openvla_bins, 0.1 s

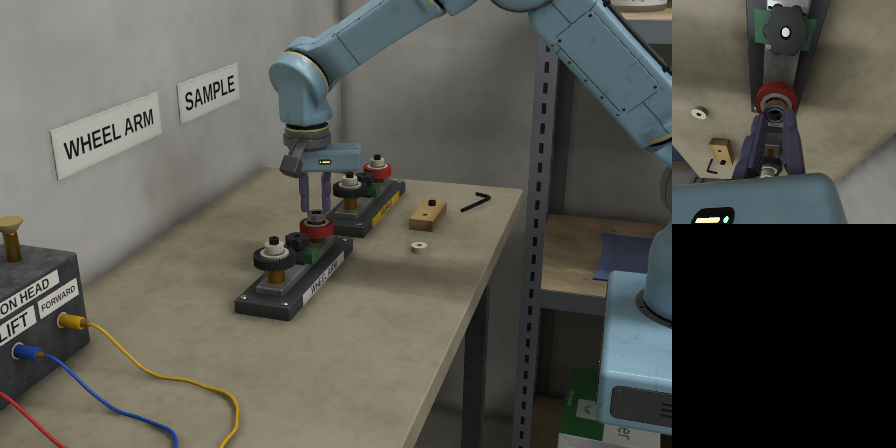R -40 -32 1181, 2 93 36, -100 2 0, 19. Camera 1337, -3 -93 -36

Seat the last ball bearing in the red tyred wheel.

128 131 129 128 128 128 67
